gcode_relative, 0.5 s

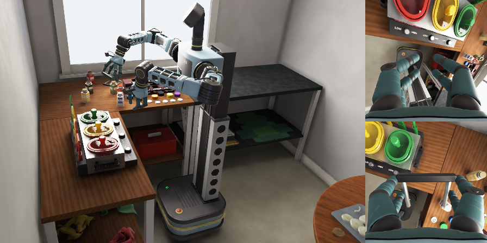R 474 -288 284, 45 15 -88, 32 -95 0, 107, tips 18 -61 131, 19 62 131, -19 55 133, -19 -55 133. L 436 178 312, 9 -38 -92, 23 -89 39, 26, tips 18 21 131, 19 -21 131, -19 -21 131, -19 21 131. Base. Camera 775 1530 1013, -35 -80 -49, -93 37 6

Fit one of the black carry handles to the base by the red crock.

T1 G91 G1 X-5.5 Y90.2 Z-0.1 A2.6 B-5.6 C26.1 S91.6
T1 M100 (middle) 0.0 1.0 -0.1
T1 M100 (ring) 0.0 -0.9 0.0
T2 G91 G1 X12.4 Y-79.2 Z15.9 A-14.9 B-2.8 C-9.9 S25.8
